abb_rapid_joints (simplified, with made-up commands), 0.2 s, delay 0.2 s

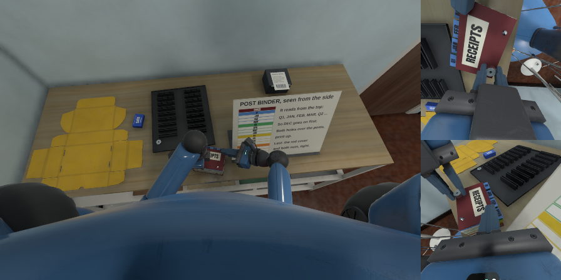R joints 7 -20 105 61 -74 93, 375 -62 89, 33 81 -49, 93 -38 0, 0. L joints -35 -9 116 0 -108 -57, 324 46 91, 0 -1 -100, -100 3 0, 22. Torso joints 752. Base. Head 0 66. Camera 89 0 854, 41 0 -91, 0 -100 0
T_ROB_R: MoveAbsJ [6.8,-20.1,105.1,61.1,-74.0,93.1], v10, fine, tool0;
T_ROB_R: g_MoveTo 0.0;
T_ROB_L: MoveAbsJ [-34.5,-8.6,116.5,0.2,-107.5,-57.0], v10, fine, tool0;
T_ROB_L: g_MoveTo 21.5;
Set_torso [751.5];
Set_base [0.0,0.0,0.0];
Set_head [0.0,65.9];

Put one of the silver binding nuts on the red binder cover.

T_ROB_R: MoveAbsJ [6.4,-20.0,104.8,60.5,-73.8,93.5], v20, fine, tool0;
T_ROB_L: MoveAbsJ [-34.4,-8.6,116.1,0.2,-107.5,-110.2], v10, fine, tool0;
T_ROB_L: g_MoveTo 0.0;
